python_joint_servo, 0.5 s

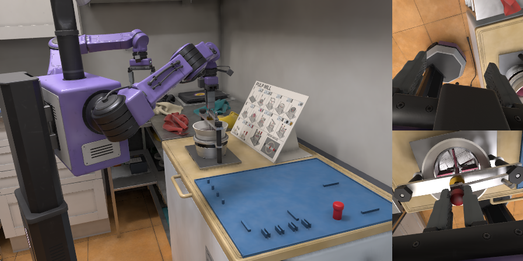R joints 115 -4 60 49 98 103 34, 590 21 233, 0 0 -100, -36 -93 0, 21. L joints 158 60 32 99 82 112 -148, 470 381 291, 0 0 -100, 71 -70 0, 94. Torso joints 688. Base. Camera -233 -1010 567, 55 77 -32, 80 -60 -5
right.servo_j([2.014, -0.078, 1.043, 0.858, 1.706, 1.794, 0.589])
right.gripper.move(0.021)
left.servo_j([2.755, 1.050, 0.551, 1.733, 1.427, 1.948, -2.579])
left.gripper.move(0.094)
torso.move(0.688)
base.move(0.000, 0.000, 0.000)

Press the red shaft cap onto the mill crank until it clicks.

right.servo_j([1.977, -0.073, 1.042, 0.874, 1.700, 1.747, 0.622])
right.gripper.move(0.000)
left.servo_j([2.748, 1.045, 0.554, 1.727, 1.431, 1.945, -2.580])
